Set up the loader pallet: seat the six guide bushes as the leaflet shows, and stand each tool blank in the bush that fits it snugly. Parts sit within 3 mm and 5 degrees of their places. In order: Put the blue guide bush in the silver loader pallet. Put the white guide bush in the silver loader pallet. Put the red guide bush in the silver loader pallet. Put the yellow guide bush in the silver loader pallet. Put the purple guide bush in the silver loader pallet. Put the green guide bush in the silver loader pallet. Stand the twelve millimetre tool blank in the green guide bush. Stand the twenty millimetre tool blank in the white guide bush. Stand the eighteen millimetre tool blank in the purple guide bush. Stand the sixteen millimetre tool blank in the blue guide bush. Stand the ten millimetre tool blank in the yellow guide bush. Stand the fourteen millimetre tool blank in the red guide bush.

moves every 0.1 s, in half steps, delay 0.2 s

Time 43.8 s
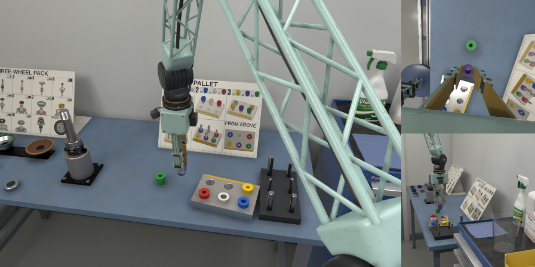C534 R485677460499600501517499599036e505486411

R609508471
R603512472
R590516476
R566520484
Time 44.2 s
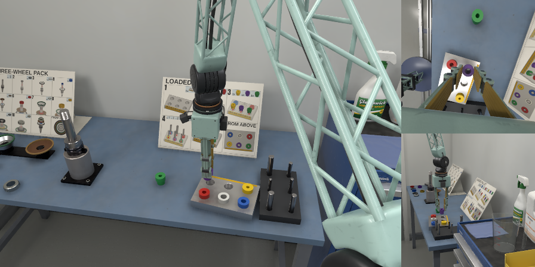C534 R505678454499600501517500599036e519483413

R543518489
R519514495
hold
hold
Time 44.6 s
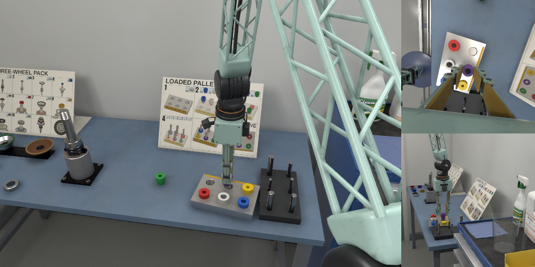C534 R518682451500600500517500598036e526485416

hold
hold
R500504500
R500508500
